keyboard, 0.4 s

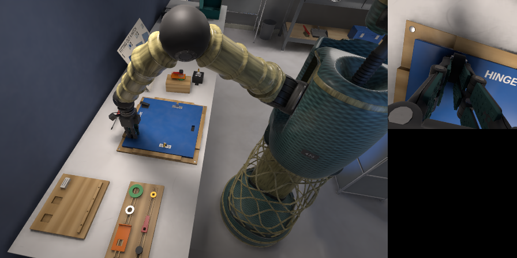R -259 825 647, -1 100 -1, 16 1 99, 15. Base. Camera 873, 4 77 64, 100 -5 0

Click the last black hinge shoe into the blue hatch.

> f3 s1 z16
